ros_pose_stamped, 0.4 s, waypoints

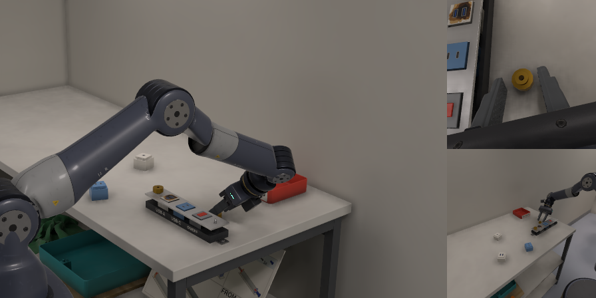R 634 131 24, -21 68 -70, 96 29 -1, 40. Base. Camera -328 -1209 772, 55 76 -34, 82 -58 3
pose: {position: {x: 0.6342, y: 0.1306, z: 0.0238}, orientation: {x: -0.550, y: -0.741, z: -0.226, w: 0.312}}
gripper: {position: 0.0400}
base: {forward: 0.0000, left: 0.0000, turn_left: 0.000}

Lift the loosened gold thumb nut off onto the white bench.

pose: {position: {x: 0.6320, y: 0.1365, z: 0.0170}, orientation: {x: -0.550, y: -0.742, z: -0.226, w: 0.311}}
